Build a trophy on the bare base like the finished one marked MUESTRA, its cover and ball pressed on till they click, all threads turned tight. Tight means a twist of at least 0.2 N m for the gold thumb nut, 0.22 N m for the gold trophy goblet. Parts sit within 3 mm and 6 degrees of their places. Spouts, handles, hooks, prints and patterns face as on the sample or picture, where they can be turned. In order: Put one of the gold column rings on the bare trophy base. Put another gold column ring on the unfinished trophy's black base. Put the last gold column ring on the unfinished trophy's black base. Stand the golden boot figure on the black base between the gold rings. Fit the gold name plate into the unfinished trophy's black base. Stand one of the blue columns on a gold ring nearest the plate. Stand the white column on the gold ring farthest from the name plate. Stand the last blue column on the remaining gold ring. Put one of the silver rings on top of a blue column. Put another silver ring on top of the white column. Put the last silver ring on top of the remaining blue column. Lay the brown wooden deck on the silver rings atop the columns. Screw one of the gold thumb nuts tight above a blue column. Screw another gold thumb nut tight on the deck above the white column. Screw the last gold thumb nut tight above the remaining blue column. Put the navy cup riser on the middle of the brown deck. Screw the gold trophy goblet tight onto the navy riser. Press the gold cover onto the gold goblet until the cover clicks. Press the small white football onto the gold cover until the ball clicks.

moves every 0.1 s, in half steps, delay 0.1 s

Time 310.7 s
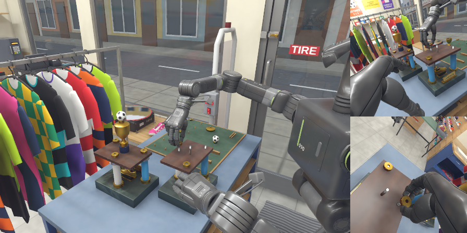C524 R504620458500600500444500417018t515529624i524563625m506561625r490543556l478541551e570578534 L517617380509582556565538434096t515512623i521394624m504394625r487393622l472396602e590622307

R503498503
R506498504
hold
hold
hold
R502506499
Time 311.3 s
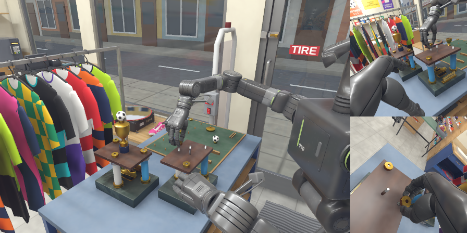C524 R505620459500600500444500417018t515529624i524563625m506561625r490543556l478541551e571578535 L517617380509582556565538434096t515512623i521394624m504394625r487393622l472396602e590622307

R504516498
R504520498
R503516501
R503512501
R503510501500502500500
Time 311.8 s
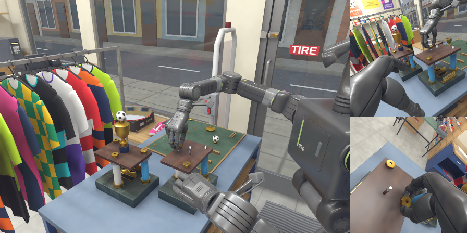C524 R505624458500600500444500417018t515529624i524563625m506561625r490543556l478541551e570580535 L517617380509582556565538434096t515512623i521394624m504394625r487393622l472396602e590622307

R503506501498514501500
R503502501498530501500
R502498499501540502500
R500498500500542500500e505472497
R500498500500542500500
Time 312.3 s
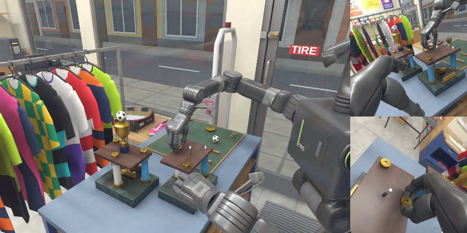C524 R505625458500600500426500432018t515529624i524562625m506562625r490543556l478541551e572577536 L517617380509582556565538434096t515512623i521394624m504394625r487393622l472396602e590622307

R500498500500542500500
R500498500500542500500
R500498500500538500500
R500498500501526502500
hold
